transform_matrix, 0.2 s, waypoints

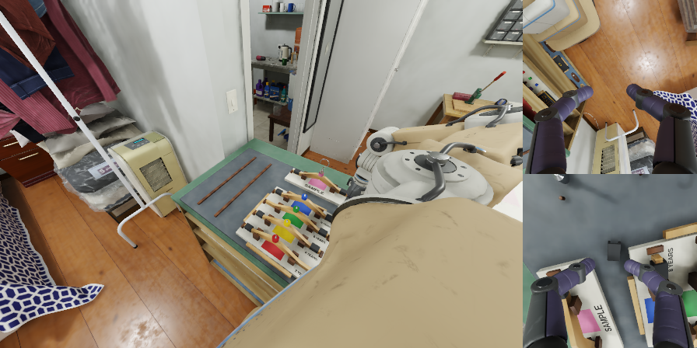R 91 -608 75, 0 0 -100, 20 98 0, 36, tips 0 -27 146, 0 26 147. L 375 248 228, -1 0 -100, 39 92 0, 41, tips 0 29 146, 0 -29 146. Base. Head -48 43. Camera 70 -64 649, 49 -55 -68, -75 -67 0
right matrix: -0.980 0.200 -0.004 0.091 0.200 0.980 0.000 -0.608 0.004 -0.001 -1.000 0.075; gripper: 0.036; thumb: 0.000 -0.027 0.146; index: 0.000 0.026 0.147
left matrix: -0.919 0.395 -0.006 0.375 0.395 0.919 0.004 0.248 0.007 0.001 -1.000 0.228; gripper: 0.041; thumb: 0.000 0.029 0.146; index: 0.000 -0.029 0.146
base: 0.000 0.000 0.000
head: -0.842 0.749

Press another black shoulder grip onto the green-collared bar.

right matrix: -0.980 0.200 -0.004 0.090 0.200 0.980 -0.001 -0.608 0.004 -0.002 -1.000 0.073; gripper: 0.035; index: 0.000 0.027 0.146
left matrix: -0.919 0.395 -0.007 0.374 0.395 0.919 -0.003 0.248 0.006 -0.005 -1.000 0.228
base: 0.000 0.000 -0.001
